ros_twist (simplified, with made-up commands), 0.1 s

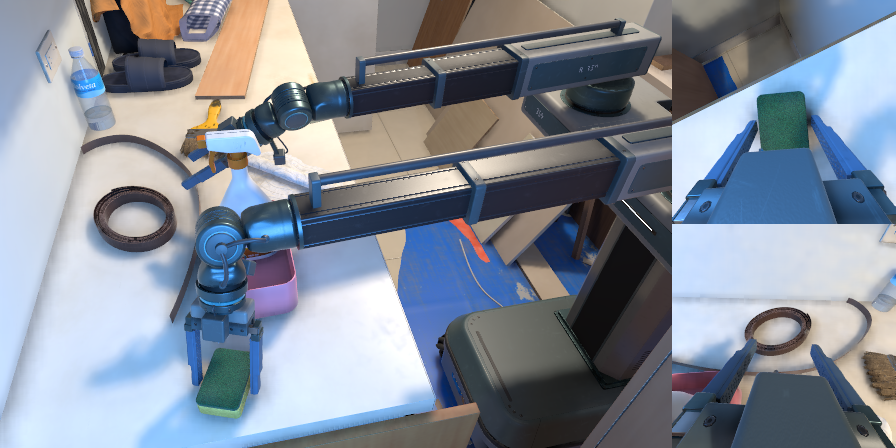R 945 -113 1020, 84 -11 -53, -12 -99 0, 80. L 911 301 923, 12 32 -94, 94 -35 0, 79. Camera 826 724 1610, -14 -72 -68, -98 20 0

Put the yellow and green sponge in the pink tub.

right_twist: {linear: {x: 0.000, y: 0.000, z: 0.000}, angular: {x: 0.00, y: 0.00, z: 0.00}}
right_gripper: {position: 0.080}
left_twist: {linear: {x: -0.001, y: 0.003, z: 0.015}, angular: {x: 0.00, y: 0.00, z: 0.00}}
left_gripper: {position: 0.079}
